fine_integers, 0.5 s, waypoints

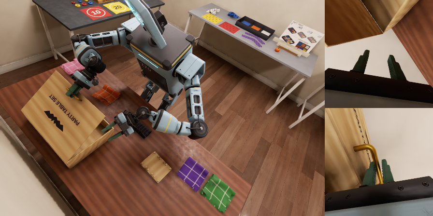R 625 -108 266, 85 1 -52, 52 2 85, 16. L 618 176 203, 89 -27 -37, -5 74 -67, 46. Base. Camera 870 565 1005, -57 -30 -76, -64 74 19
62462,-10752,26554,15748,16252,8996,1566,61767,17615,20285,-5080,19560,-7184,4628,0,0,0

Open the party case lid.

64025,-10761,28240,16027,16442,8619,1519,63803,17389,20782,-2825,18702,-6933,4628,-3,15,0
